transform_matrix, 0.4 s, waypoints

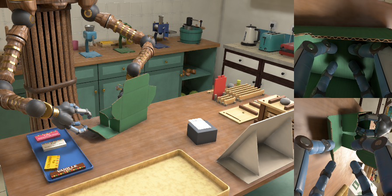R 659 -288 120, -3 85 -52, 70 39 60, 57, tips 0 -38 179, 38 0 179, 0 38 179, -38 0 179. L 643 38 25, 0 -21 -98, -71 68 -15, 43, tips 0 30 178, 31 0 179, 0 -32 179, -31 2 178. Base. Camera 1764 -1063 807, -61 69 -39, 75 67 2
right matrix: -0.716 0.698 -0.025 0.659 0.350 0.390 0.852 -0.288 0.604 0.601 -0.523 0.120; gripper: 0.057; thumb: 0.000 -0.038 0.179; index: 0.038 0.000 0.179; middle: 0.000 0.038 0.179; ring: -0.038 0.000 0.179
left matrix: -0.699 -0.715 0.003 0.643 -0.699 0.683 -0.210 0.038 0.148 -0.149 -0.978 0.025; gripper: 0.043; thumb: 0.000 0.030 0.178; index: 0.031 0.000 0.179; middle: 0.000 -0.032 0.179; ring: -0.031 0.002 0.178
base: 0.000 0.000 0.000

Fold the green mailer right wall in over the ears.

right matrix: -0.718 0.696 -0.025 0.659 0.326 0.368 0.871 -0.261 0.615 0.617 -0.491 0.062; thumb: 0.000 -0.039 0.179; index: 0.037 0.000 0.179; ring: -0.037 0.000 0.179
left matrix: -0.700 -0.714 0.002 0.641 -0.696 0.682 -0.222 0.038 0.158 -0.157 -0.975 0.012; gripper: 0.053; thumb: 0.000 0.041 0.182; index: 0.031 0.000 0.178; middle: 0.000 -0.032 0.178; ring: -0.044 0.004 0.183
